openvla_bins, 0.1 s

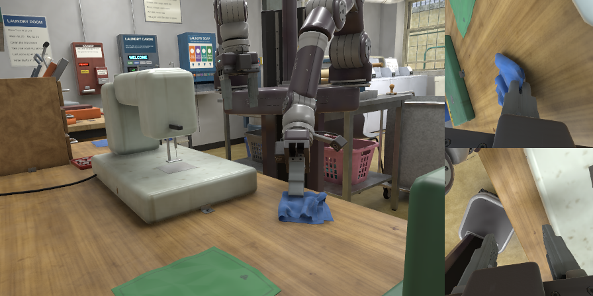R 47 -112 798, 10 99 12, -93 13 -35, 60. L 143 87 613, -16 81 -56, 22 58 78, 2. Camera 1029, -6 -98 -21

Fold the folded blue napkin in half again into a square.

128 128 128 128 128 128 163 128 128 128 128 128 128 42
